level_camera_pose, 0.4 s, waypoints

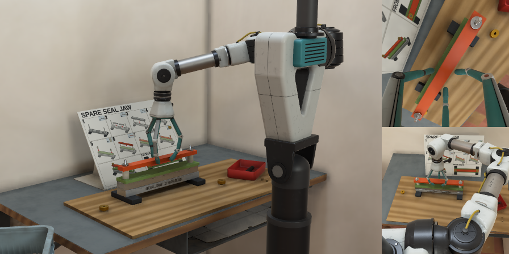R -101 544 1942, -2 100 -1, 68 1 -73, 59, tips 0 -40 199, 29 18 199, -29 18 199. Base. Camera 674, 0 22 98, 100 0 0
R475636735498600499568501427059t500500500i500500500m500500500 B500500500

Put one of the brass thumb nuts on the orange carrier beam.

R475628736498600499575501434048t500511500i497497500m503497500
